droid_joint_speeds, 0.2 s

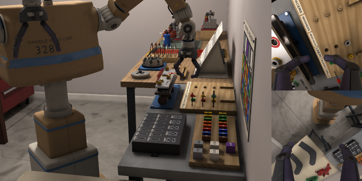R joints 157 19 -112 116 -62 56 99, 279 -152 1175, 0 0 -100, 0 100 0, 126, tips 0 -74 146, 0 74 147. L joints 139 25 132 112 18 23 -21, 257 554 939, -1 0 -100, 92 38 -1, 35, tips 0 26 130, 0 -25 131. Torso joints 514. Base. Camera 1426 -536 1403, -79 53 -31, 57 82 -3

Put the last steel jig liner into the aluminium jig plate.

[0.00, 0.01, 0.00, 0.00, 0.00, 0.00, -0.01, 0.00, 0.000, 0.000, 0.000, 0.000, 0.000, 0.000, -0.80, 0.09, 0.17, -1.15, 0.56, 0.40, 0.65, 0.72, 0.000, 0.000, 0.000, 0.000, 0.000, 0.000, -0.001, 0.000, 0.000, 0.00]
